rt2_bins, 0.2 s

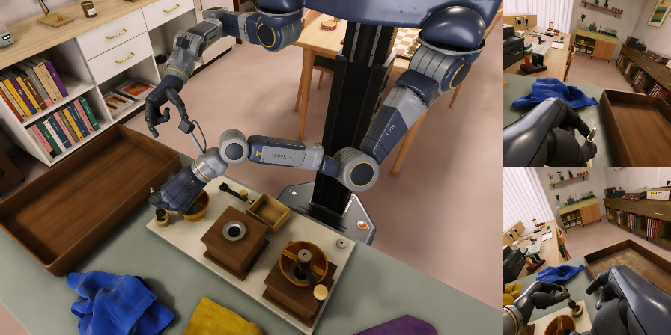R 469 -304 1022, 44 63 -64, 82 -57 0, 40, tips 15 9 125, 15 85 125, 6 44 74, -10 41 66, -21 39 60. L 606 -253 926, 15 -76 -64, -98 -20 0, 0, tips 14 -39 124, 16 -58 125, 7 -44 63, -10 -41 56, -22 -41 51. Base. Camera 855 217 1515, -56 -40 -73, -55 84 -4

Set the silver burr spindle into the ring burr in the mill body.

0 128 128 128 128 128 128 147 128 128 128 128 128 128 128 128 128 128 128 128 128 128 128 125 146 153 129 128 127 255 128 128 128 128 128 128 128 128 128 128 127 128 128 128 128 128 128 128
